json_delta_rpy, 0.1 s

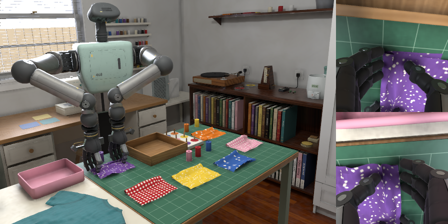R 470 -202 18, 0 0 -100, -96 -27 0, 31, tips 0 -28 145, 23 21 147, 0 21 147, -23 22 147. L 438 -68 18, 1 -1 -100, 96 27 0, 32, tips 0 29 146, 23 -22 147, 0 -21 147, -23 -21 147. Base. Camera 1768 -462 624, -86 43 -27, 46 89 -4

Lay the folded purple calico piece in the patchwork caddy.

{"right": {"grip": 0.21, "index": {"index_x": 0.0, "index_y": -1.4, "index_z": 0.0}, "middle": {"middle_x": 0.0, "middle_y": -1.4, "middle_z": 0.0}, "ring": {"ring_x": 0.0, "ring_y": -1.4, "ring_z": 0.0}}, "left": {"grip": 0.22, "index": {"index_x": 0.0, "index_y": 1.3, "index_z": 0.0}, "middle": {"middle_x": 0.0, "middle_y": 1.4, "middle_z": 0.0}, "ring": {"ring_x": 0.0, "ring_y": 1.4, "ring_z": 0.0}}}
